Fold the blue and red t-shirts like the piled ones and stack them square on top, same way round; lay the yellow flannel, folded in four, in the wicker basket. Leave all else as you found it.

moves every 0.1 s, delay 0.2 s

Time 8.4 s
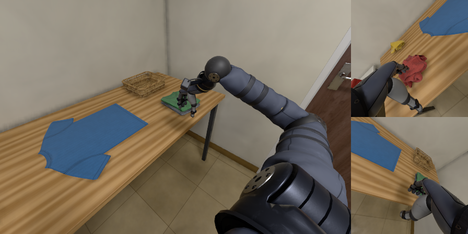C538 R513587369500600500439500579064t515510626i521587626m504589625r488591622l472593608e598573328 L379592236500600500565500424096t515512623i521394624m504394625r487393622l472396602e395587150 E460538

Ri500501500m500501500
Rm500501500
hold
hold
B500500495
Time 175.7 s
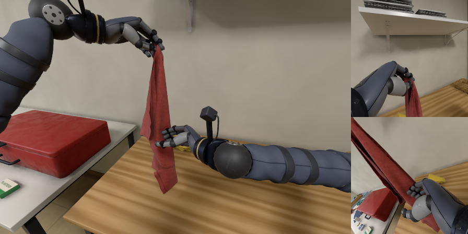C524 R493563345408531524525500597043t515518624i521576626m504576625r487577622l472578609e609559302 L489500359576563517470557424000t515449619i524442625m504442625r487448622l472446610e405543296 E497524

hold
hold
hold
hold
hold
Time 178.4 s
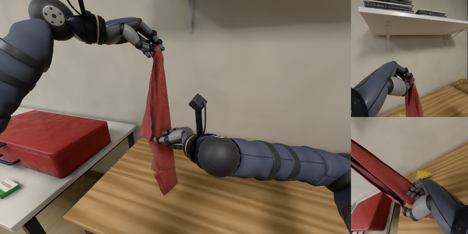C524 R492561344414533540548520585035t515522624i521571626m504573625r487572622l473574609e597562309 L489500359576563517470557424000t515449619i524442625m504442625r487448622l472446610e405543296 E497524

R499497499495506502500t500505499i500496499r500495500l500495500
R499498499496505501500t500499500i500501500r500502500l500502500
hold
hold
hold
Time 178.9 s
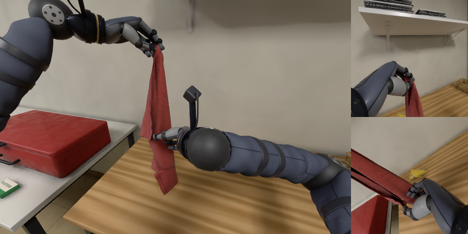C524 R491560344419535547557529577030t515525624i521569625m504571625r487569622l472571609e588566313 L489500359576563517470557424000t515449619i524442625m504442625r487448622l472446610e405542295 E497524

hold
hold
hold
L500500500
hold
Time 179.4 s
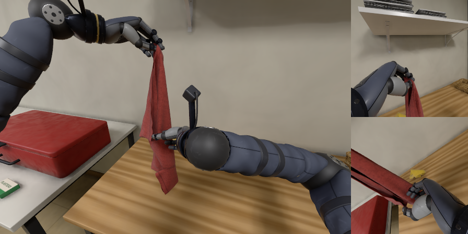C524 R491560344419535547557529577032t515523624i521570625m504571625r487571622l472573609e588566313 L489500359576563517470557424000t515449619i524442625m504442625r487448622l472446610e405542295 E497524

hold
hold
hold
hold
hold
hold
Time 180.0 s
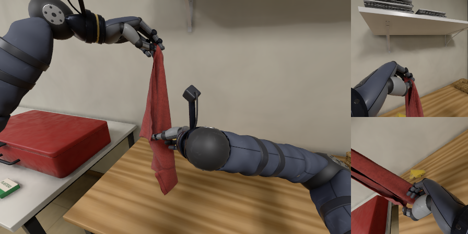C524 R491560344419535547557529577032t515523624i521570625m504571625r487571622l472573609e588566313 L489500359576563517470557424000t515449619i524442625m504442625r487448622l472446610e405542295 E497524

hold
R502500498501498500500
R505500497502497500500r500498500l500498500
R509501496503495500500r500500499l501500500
R511501496504493499500r500498500l500498500
R511501495505493499500t500504500i500497500m500499500r500495500l500495500
R511502495505493499500t500499500i501500500m500501500r500499500l500499500
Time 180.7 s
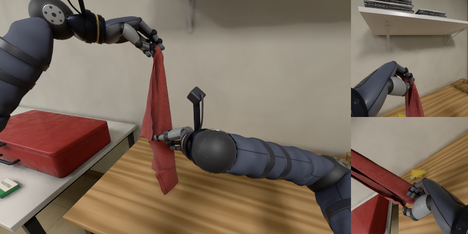C524 R493560343417534544554527580032t515523624i521570625m504571625r487570622l472572609e592567311 L489500359576563517470557424000t515449619i524442625m504442625r487448622l472446610e405542295 E497524

R510502495505493499500t500505500i500497500m500499500r500496500l500497500
R510501495505493499500t500499500i500499500m500501500r500501500l500501500
R511501495504493499500i500501500m500499500r500503500l500503500
R511501495504493499500i500501500
R508502496503494500500i500501500r500502500l500502500
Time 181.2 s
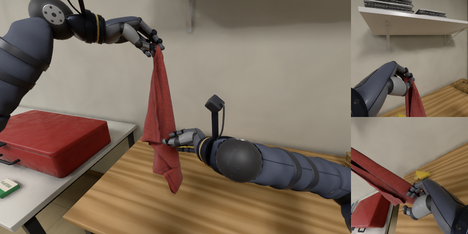C524 R499561340412532536543518588028t515526624i521568625m504570625r487566622l472569609e604571305 L489500359576563517470557424000t515449619i524442625m504442625r487448622l472446610e405542295 E497524

R505501496503496500500
R503500498
hold
hold
hold
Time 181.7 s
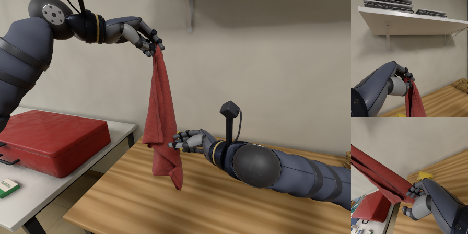C524 R502561338410530530535513593030t515524624i521569625m504570625r487570622l472572609e611573299 L489500359576563517470557424000t515449619i524442625m504442625r487448622l472446610e404542295 E497524

hold
hold
hold
hold
hold
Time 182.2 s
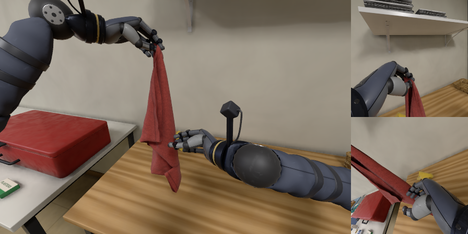C524 R502561338410530530535513593030t515524624i521569625m504570625r487570622l472572609e611573299 L489500359576563517470557424000t515449619i524442625m504442625r487448622l472446610e405542295 E497524

hold
hold
hold
hold
hold
